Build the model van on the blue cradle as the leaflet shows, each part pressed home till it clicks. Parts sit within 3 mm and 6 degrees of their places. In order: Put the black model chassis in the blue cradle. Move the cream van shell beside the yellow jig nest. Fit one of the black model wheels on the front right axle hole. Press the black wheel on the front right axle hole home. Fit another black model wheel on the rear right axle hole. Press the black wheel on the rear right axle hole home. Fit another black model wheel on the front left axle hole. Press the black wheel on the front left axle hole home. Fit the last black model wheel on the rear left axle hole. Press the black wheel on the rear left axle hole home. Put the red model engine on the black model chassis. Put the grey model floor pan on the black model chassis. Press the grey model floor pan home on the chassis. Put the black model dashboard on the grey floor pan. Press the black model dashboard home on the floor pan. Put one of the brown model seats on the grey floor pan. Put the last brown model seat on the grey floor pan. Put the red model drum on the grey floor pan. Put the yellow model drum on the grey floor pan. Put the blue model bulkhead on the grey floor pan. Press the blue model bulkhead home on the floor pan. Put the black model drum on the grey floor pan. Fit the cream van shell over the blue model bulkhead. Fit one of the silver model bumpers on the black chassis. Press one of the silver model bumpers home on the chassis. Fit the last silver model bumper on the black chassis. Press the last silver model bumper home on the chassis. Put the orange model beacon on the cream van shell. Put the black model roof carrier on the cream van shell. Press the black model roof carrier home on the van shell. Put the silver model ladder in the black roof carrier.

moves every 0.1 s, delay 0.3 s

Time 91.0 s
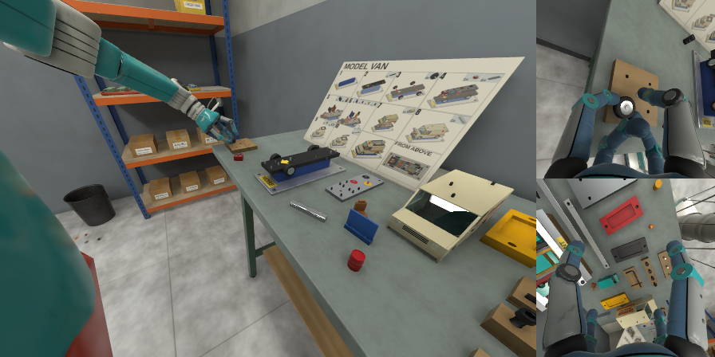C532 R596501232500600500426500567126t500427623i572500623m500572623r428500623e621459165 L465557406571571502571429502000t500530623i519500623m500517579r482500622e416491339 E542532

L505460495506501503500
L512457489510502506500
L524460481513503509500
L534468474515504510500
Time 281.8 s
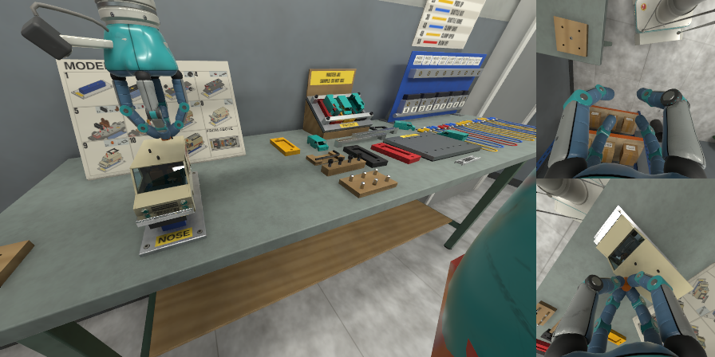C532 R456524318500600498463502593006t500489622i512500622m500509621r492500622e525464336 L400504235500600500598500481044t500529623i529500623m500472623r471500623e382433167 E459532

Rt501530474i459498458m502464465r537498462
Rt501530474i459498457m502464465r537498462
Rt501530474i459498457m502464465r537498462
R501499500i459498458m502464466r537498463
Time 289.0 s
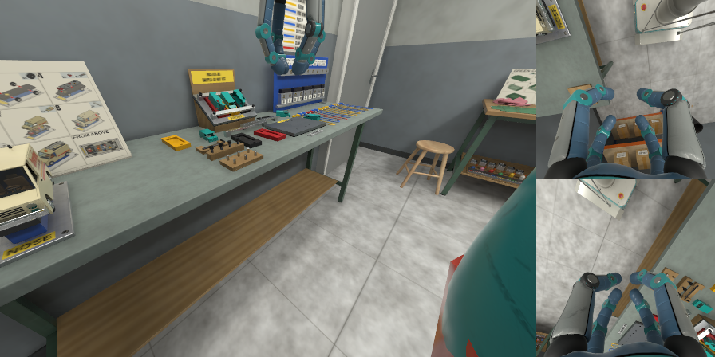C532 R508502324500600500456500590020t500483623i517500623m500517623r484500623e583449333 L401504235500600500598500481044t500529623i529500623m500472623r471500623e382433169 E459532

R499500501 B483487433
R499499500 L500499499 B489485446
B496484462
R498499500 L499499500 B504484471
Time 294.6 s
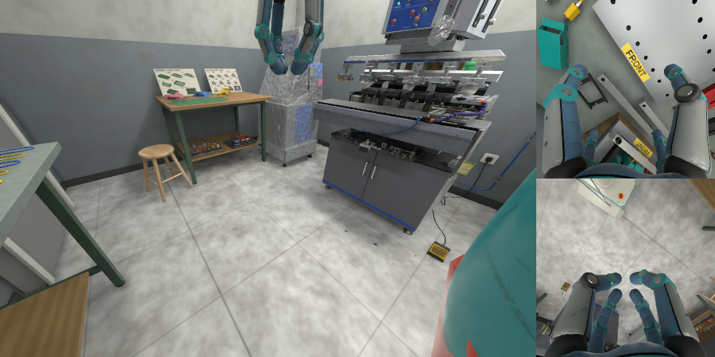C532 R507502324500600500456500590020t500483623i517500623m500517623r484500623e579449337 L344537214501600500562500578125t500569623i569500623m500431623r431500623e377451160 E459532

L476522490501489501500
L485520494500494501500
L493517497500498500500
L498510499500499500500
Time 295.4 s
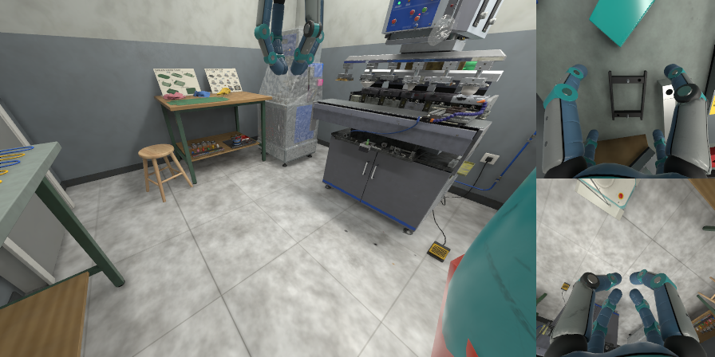C532 R507502324500600500456500590020t500483623i517500623m500517623r484500623e579449337 L325554207500600500535500594125t500569623i569500623m500431623r430500623e373463169 E459532

L500507495t500494500i495500500m500505500r505500500
L500511496i495500500m500505500
L500512498t500497500i495500500m500505500r504500500
L500510499t500498500i495500500m500505500r504500500
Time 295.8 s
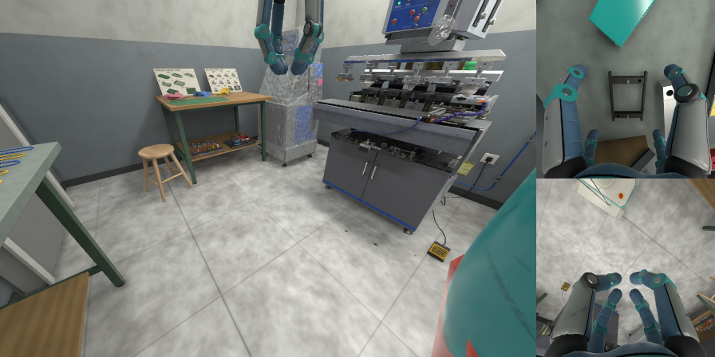C532 R507502324500600500456500590020t500483623i517500623m500517623r484500623e579449337 L325555207500600500535500594120t500566623i567500623m500433623r433500623e373464169 E459532

L501508500t500498500i495500500m500505500r504500500
L501505499t500497500i495500500m500505500r504500500
L500503499t500497500i495500500m500505500r504500500
Lt500497500i495500500m500505500r504500500
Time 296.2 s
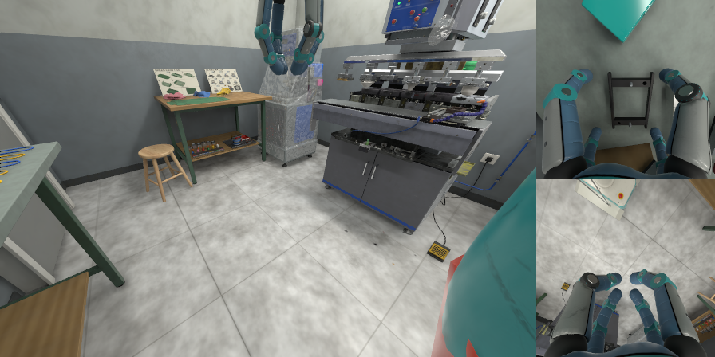C532 R507502324500600500456500590020t500483623i517500623m500517623r484500623e579449337 L324560206500600500535500594109t500562623i560500623m500439623r438500623e373467170 E459532

Lt500497500i494500500m500505500r505500500
Lt500497500i494500500m500506500r505500500
Lt500496500i494500500m500506500r505500500
Li494500500m500506500r506500500
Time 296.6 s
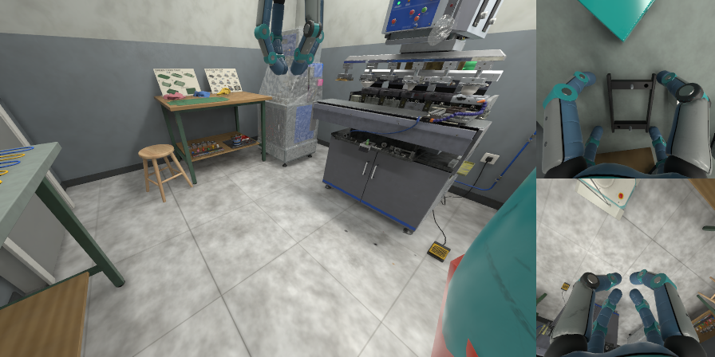C532 R507502324500600500456500590020t500483623i517500623m500517623r484500623e578449337 L324561206500600500535500594102t500558623i556500623m500443623r441500623e372468170 E459532

Lt500497500i494500500m500506500r506500500
Lt500497501i493500501m500507501r506500501
Lt500497500r507500501
Lt500497500i494500501m500506501
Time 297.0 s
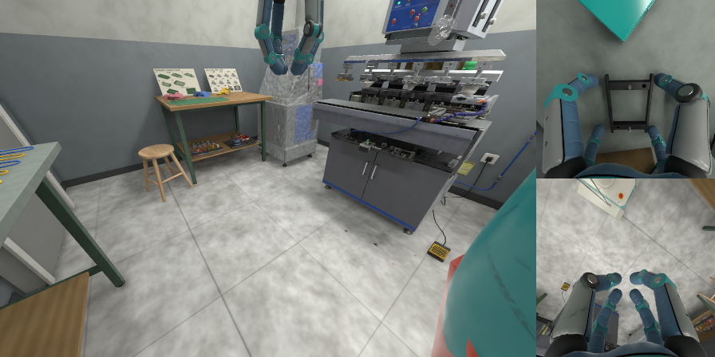C532 R507502324500600500456500590020t500483623i517500623m500517623r484500623e578449337 L324561206500600500535500594094t500554623i552500622m500447622r444500623e372468170 E459532

Lt500497499i495500500
Lt500497500i495500500m500505500r505500500
Lt500497500i495500500m500505500r505500500
Lt500502500i500500501r505500500
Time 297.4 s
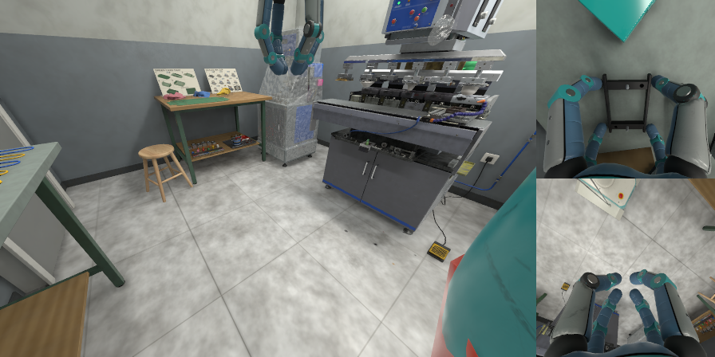C532 R507502324500600500456500590020t500483623i517500623m500517623r484500623e578449337 L324561206500600500535500594086t500551623i548500623m500451623r448500623e372468170 E459532

Lm500505500r505500500
Lm500505500r501500500
L501502500t500490500i487500499m500513499r513500500
Lt500474496i466500491m500533491r534500492
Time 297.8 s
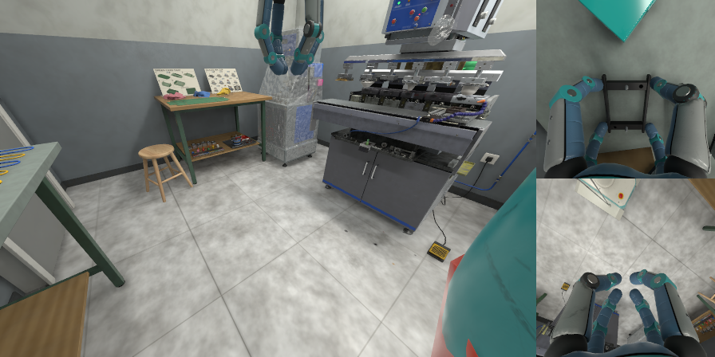C532 R507502324500600500456500590020t500483623i517500623m500517623r484500623e578449337 L324561206500600500535500594083t500550623i546500623m500454623r451500623e372468170 E459532

Lt500462489i450500477m500548478r551500479
Lt500462487i450500475m500550475r552500476
Li451500476r551500477
Lm500548476
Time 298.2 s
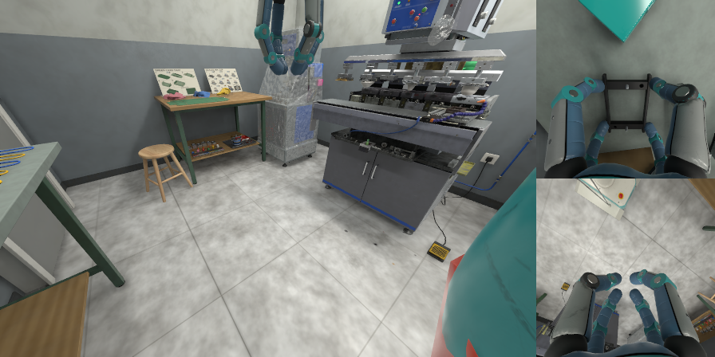C532 R507502324500600500456500590020t500483623i517500623m500517623r484500623e578449337 L324561206500600500535500594076t500547623i543500623m500457623r453500623e372468170 E459532

Lr550500478
hold
hold
L502490499
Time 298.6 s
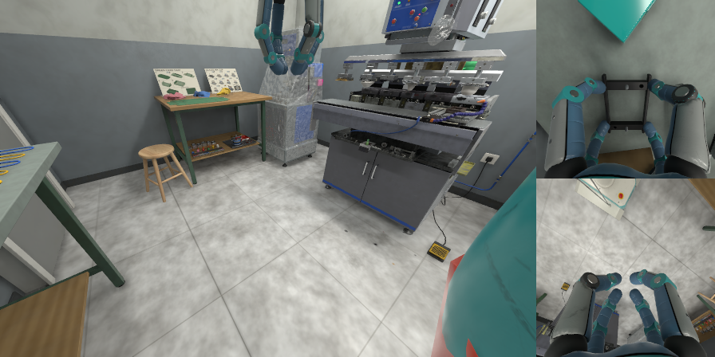C532 R507502324500600500456500590020t500483623i517500623m500517623r484500623e578449337 L324561206500600500535500594074t500546623i542500623m500458622r454500622e372468170 E459532

L503477499
L509466500
L517461501e506470485
L527458502e509468479
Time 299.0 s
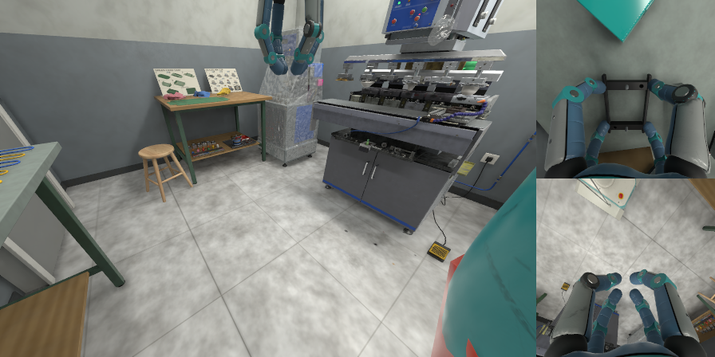C532 R507502324500600500456500590020t500483623i517500623m500517623r484500623e579449337 L325559206500600500535500594074t500546623i542500623m500458622r454500622e373465168 E459532

L536458504
L544461504
L548464505
L547468505i452499476r550499478
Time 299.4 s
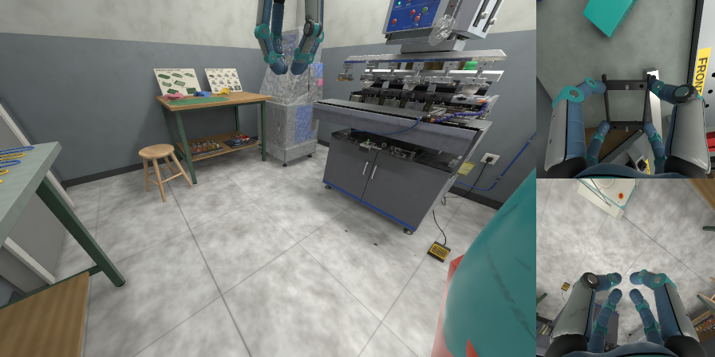C532 R507502324500600500456500590020t500483623i517500623m500517623r484500623e579449337 L334542207500600500535500594074t500546623i542500623m500458622r454500622e377452159 E459532

L544472505i452499476r550499478
L540475504i452499476r550499478
L536478504i452498476r550498478
L531481503i452498476r550498478
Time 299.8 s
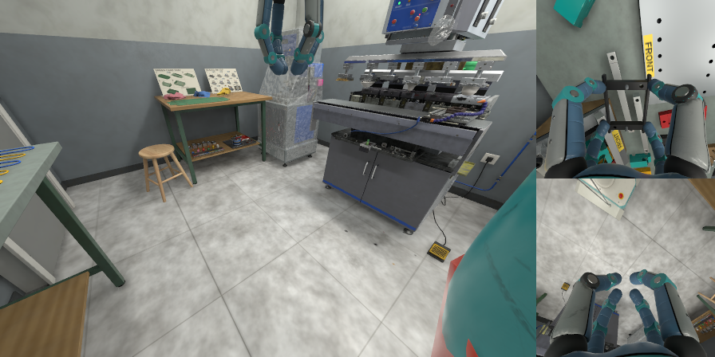C532 R507502324500600500456500590020t500483623i517500623m500517623r484500623e578449337 L353528209500600500535500594074t500546623i542500623m500458622r454500622e382446148 E459532

L527484503500500500500i452498476r550498478
L522486502i452498476r550498478
L516489501i452498476r550498478
L509494501i452498476r550498478
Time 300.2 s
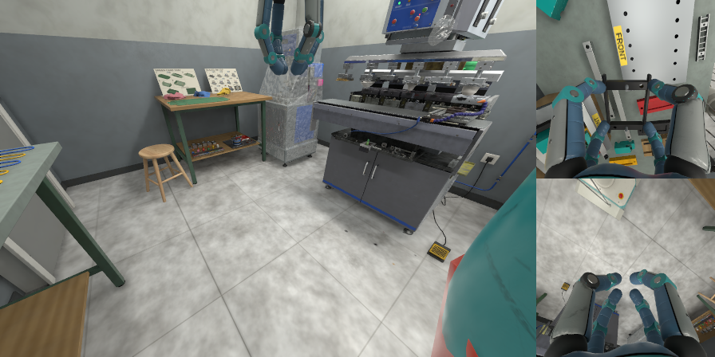C532 R507502324500600500456500590020t500483623i517500623m500517623r484500623e579449337 L368519211500600500535500594074t500546623i542500623m500458622r454500622e385444143 E459532

Li452498476r550498478
Li452498476r550498478
Li452498476r550498478
Li452498476r550498478
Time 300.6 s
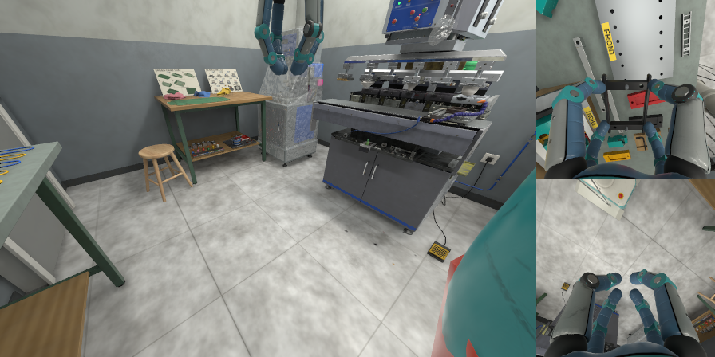C532 R507502324500600500456500590020t500483623i517500623m500517623r484500623e579449337 L374516212500600500535500594074t500546623i542500623m500458622r454500622e385444143 E459532

Li452498476r550498478 B496500504
Li452498476r550497478 B489499511
Li452497476r550497478 B481500516
Li452497476m499548476r550497477 B473501520
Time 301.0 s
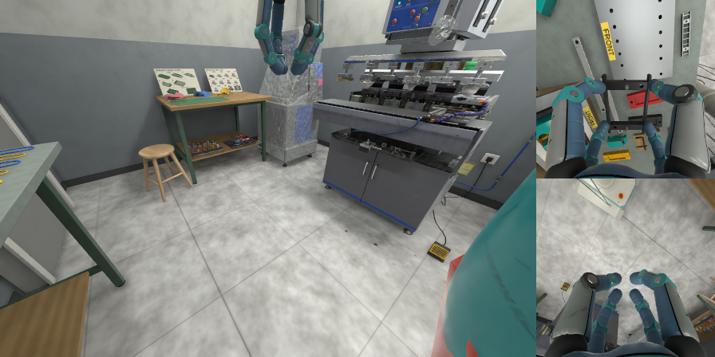C532 R507502324500600500456500590020t500483623i517500623m500517623r484500623e578449337 L374516212500600500535500594074t500546623i542500623m500458622r454500622e386444142 E459532

L502497498i452497476m499548476r550497477 B466501528
R500499499 Li452497476m499548476r550497477 B459502539
Li452497476m499548476r550497477 B452502547
L501499498i452497476m499548476r550497477 B447502558
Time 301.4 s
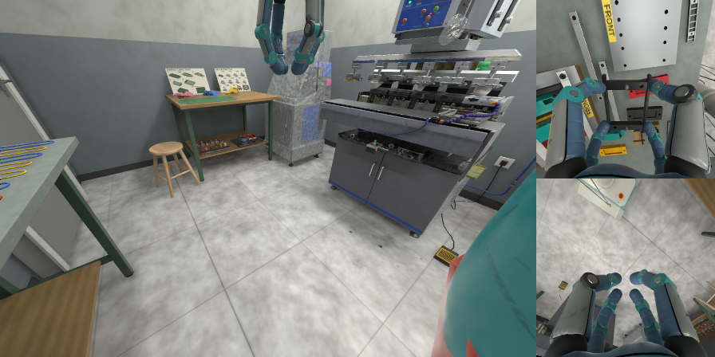C532 R507502324500600500456500590020t500483623i517500623m500517623r484500623e579449336 L374516212500600500535500594074t500546623i542500623m500458622r454500622e388444139 E459532

Li452497476m499548476r550497477 B442503565
R500499500 L501499499i452497476m499548476r550497477 B437503574
L501498499i452497476m499548476r550497477 B434502584
L501498498i452497476m499548476r550497477 B432501591
